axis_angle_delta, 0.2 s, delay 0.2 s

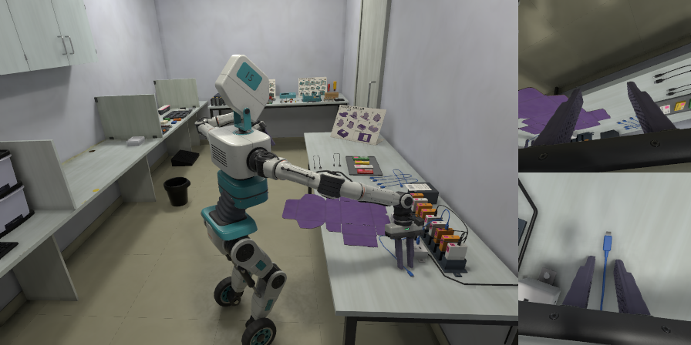R 367 -725 17, -11 -29 -95, -92 39 0, 30. L 427 330 212, 33 -47 -82, 82 58 0, 70. Base. Camera -564 -1269 860, 45 80 -40, 86 -51 -6

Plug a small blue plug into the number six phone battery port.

right position: 0.0 0.0 0.6
base: 0.0 0.0 0.0
